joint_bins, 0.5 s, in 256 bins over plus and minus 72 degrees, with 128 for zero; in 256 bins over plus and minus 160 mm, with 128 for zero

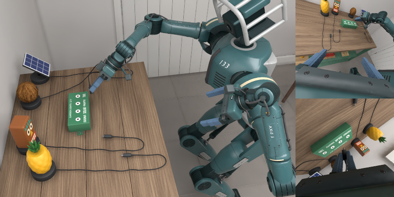R joints 97 19 -85 80 -119 61 -99, 651 0 984, 71 28 -65, 3 90 43, 13. L joints 6 72 66 140 120 -99 -144, 261 292 1092, 66 -44 -61, -40 -89 21, 110. Torso joints 266. Base. Camera 573 1009 1847, -11 -72 -68, -99 15 -1

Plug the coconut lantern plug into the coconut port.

123 101 116 86 128 107 72 1 128 128 128 128 128 128 128 255 128 128 128 128
